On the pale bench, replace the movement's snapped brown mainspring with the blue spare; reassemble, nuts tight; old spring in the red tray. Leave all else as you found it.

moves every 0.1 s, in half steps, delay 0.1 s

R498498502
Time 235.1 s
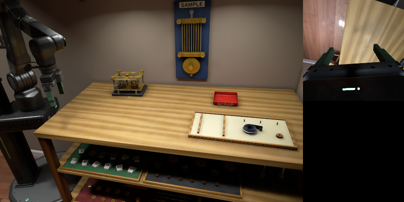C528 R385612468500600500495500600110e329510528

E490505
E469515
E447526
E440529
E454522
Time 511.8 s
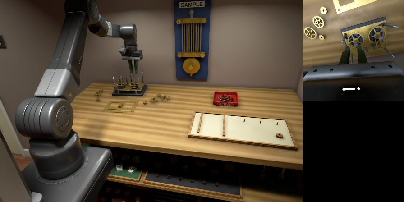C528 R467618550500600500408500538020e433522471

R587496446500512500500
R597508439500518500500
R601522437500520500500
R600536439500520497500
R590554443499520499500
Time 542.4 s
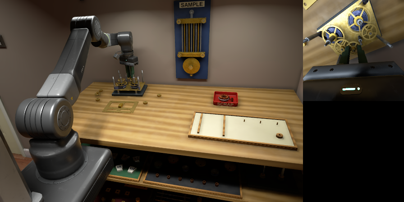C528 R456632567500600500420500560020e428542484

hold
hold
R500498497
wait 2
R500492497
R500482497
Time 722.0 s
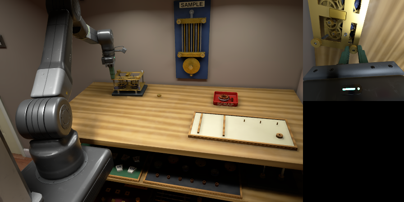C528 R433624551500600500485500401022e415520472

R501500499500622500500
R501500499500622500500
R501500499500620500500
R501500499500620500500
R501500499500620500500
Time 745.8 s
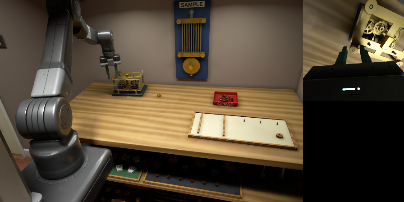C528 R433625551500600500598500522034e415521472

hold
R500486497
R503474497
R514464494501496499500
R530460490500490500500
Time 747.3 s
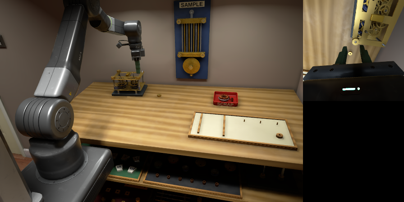C528 R475615541500600500477500597034e436517466

R572532479500394500500
R568540481500394500500
R564556482499398499500
R558570485499406499500
R544578488500430500500
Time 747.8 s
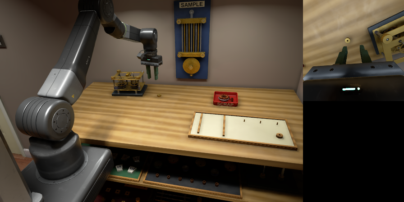C528 R493629536500600500408500539034e448526469

R527574490501458499500
R511558494501482499500
R503538497
R501522499500500500500
R500510497
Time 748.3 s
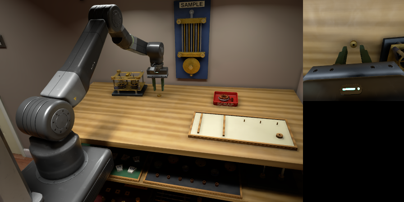C528 R498643535500600500402500520034e452533472

hold
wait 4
R497498500
hold
hold
hold
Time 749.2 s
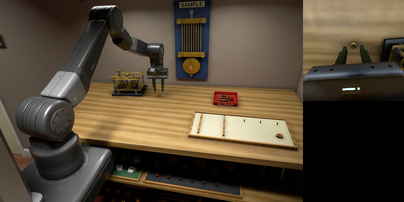C528 R497643535500600500402500521034e452534473

R499510499
R499522499
R499530499
R499528499
R499520499
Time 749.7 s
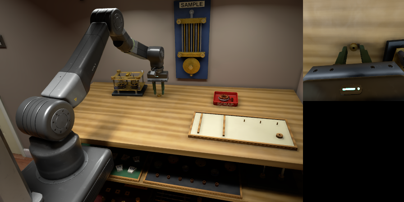C528 R497649535500600500402500521034e453537474

R499510499
R499502499
hold
hold
R499498499500500500466
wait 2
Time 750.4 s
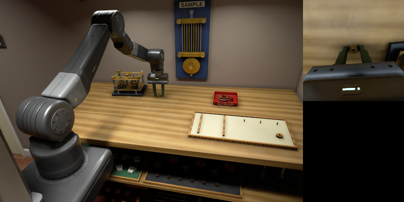C528 R497651535500600500402500521034e453538475

hold
hold
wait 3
R499488499
R499474499500498500500
R497452500500492500500
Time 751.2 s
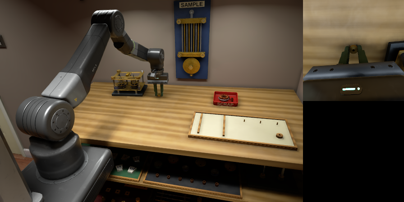C528 R497649536500600500402500520022e452537474

R496434501500482500500
R490420510500452500500
R486416517500420500500
R480424525500402500500
R474436531500396500500
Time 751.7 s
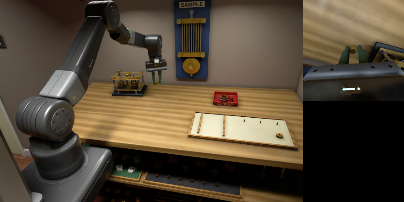C528 R495629539500600500406500467022e449528470

R470444538500396500500
R467452544500396500500
R463462551500394500500
R460470553500394500500
R456478560500396500500
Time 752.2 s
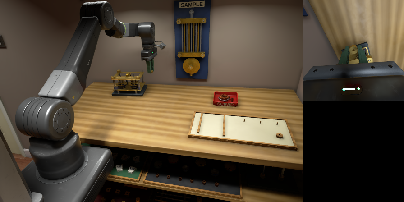C528 R486617552500600499475499403022e443531474

R454488562501404501500
R456500560503432500500
R460508553501460499500
R470512538500482500500
R483514520
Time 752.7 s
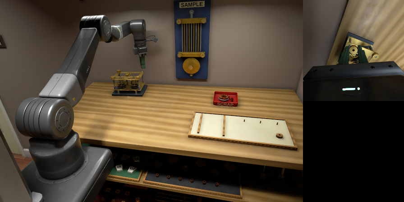C528 R475618567500600499529499404022e437545483

R493510507
R497506500
hold
R500500497
hold
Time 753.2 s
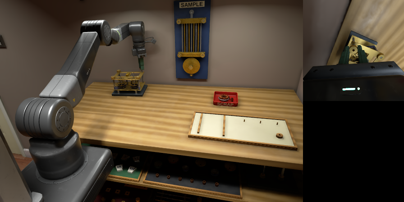C528 R474620568500600500529500404022e437547484

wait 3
R500498497
hold
hold
R500500497
R500504497
R500508497
R500508497
R500508497
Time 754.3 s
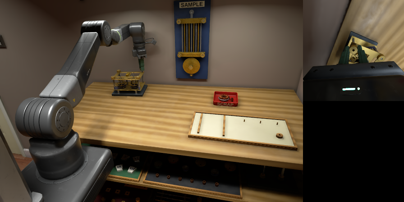C528 R474622568500600500529500404022e437548484

R500508497
R499510496
R499510496
R499506496
hold
hold
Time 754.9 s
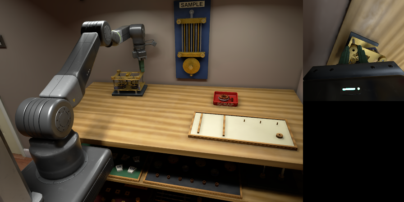C528 R474623568500600500529500404022e437548484

R499508496500546500500
R500508497500592500500
R500508497500610500500
R500508497500610500500
R500508497500612500500
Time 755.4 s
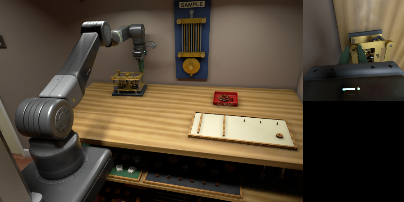C528 R474623568500600500458500409022e437548484

R500508497500612500500
R500508497500612500500
R500508497500612500500
R500508497500612500500
R500508497500612500500
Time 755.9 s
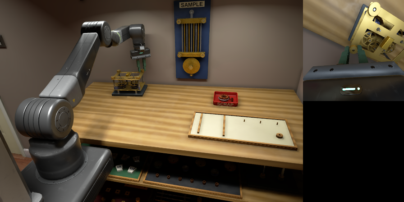C528 R474623568500600500401500489022e437548485

R500508497500612500500
R500508497500612500500
R500508497500612500500
R500508497500612500500
R500508497500612500500
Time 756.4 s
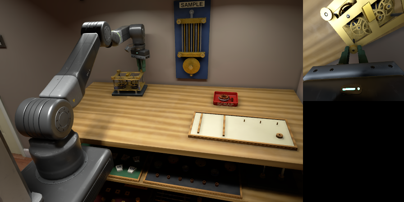C528 R474623568500600500439500579022e437549485

R500508497500612500500
R500508497500612500500
R500510497500612500500
R500510497500612500500
R500510497500604500500
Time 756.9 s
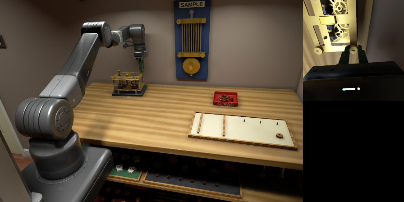C528 R474624568500600500536500593022e437549485

R500510497500566500500
R500510497500526500500
hold
hold
R500498497
hold
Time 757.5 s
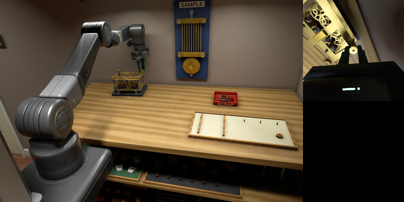C528 R474624568500600500562500579022e437549485

hold
hold
R500498497500500500510
R500498497500500500508
hold
hold
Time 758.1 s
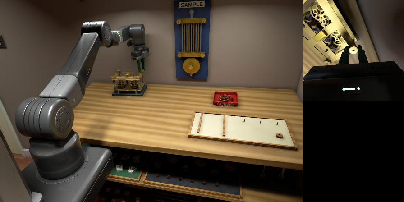C528 R474624568500600500562500579030e437548485

R499500499500498500500
R499504499500464500500
R500508497500420500500
R500506497500396500500
R499502496500390500500
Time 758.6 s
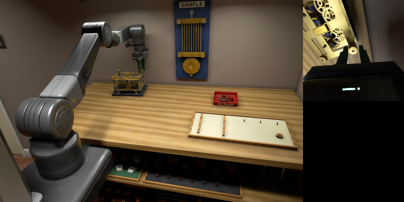C528 R474625568500600500528500596030e438549485

R499498496500388500500
R500498497500388500500
R499498499500390500500
R499498499500390500500
R500498497500388500500
